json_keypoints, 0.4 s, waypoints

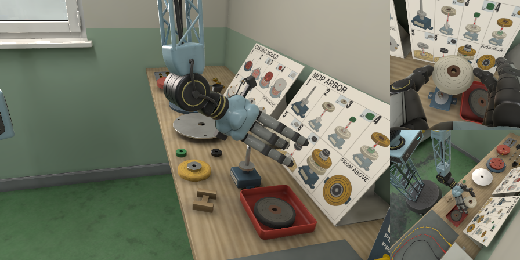R 726 -221 1011, 80 -26 -53, -28 -96 6, 92, tips 0 -62 176, 30 99 175, 0 53 178, -30 95 176. Base. Camera 137 -635 1372, 56 69 -45, 78 -62 2
{"arm": {"points": [629.2, -189.8, 1075.0, 741.0, -167.8, 1007.6, 710.0, -275.1, 1014.1], "thumb": [0.0, -61.6, 176.0], "index": [30.3, 98.6, 175.3], "middle": [0.0, 53.5, 178.1], "ring": [-30.3, 94.7, 176.4]}, "base": [0.0, 0.0, 0.000]}

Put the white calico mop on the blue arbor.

{"arm": {"points": [594.8, -149.6, 1062.5, 704.7, -134.2, 995.9, 678.2, -227.2, 1001.1], "thumb": [0.0, -41.0, 175.1], "index": [30.3, 98.5, 175.3], "middle": [0.0, 23.8, 173.2], "ring": [-30.3, 95.0, 176.1]}, "base": [0.1, 0.0, 0.000]}
